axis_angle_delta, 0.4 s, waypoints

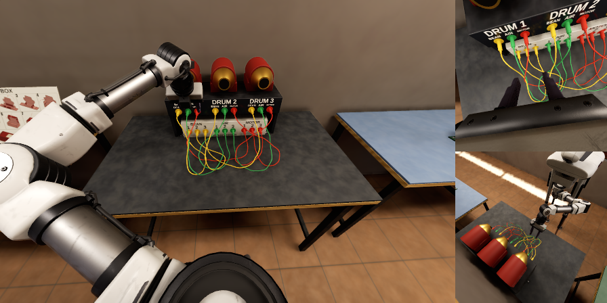R 819 99 1062, 49 0 -87, -1 -100 0, 46. Base. Head -4 44. Camera 252 -5 1374, 72 -5 -69, -6 -100 0

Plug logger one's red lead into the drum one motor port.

position: -0.6 0.0 0.2; rotation: -0.20 0.38 0.90 0.7; gripper: 10.7
base: 0.0 0.0 0.0
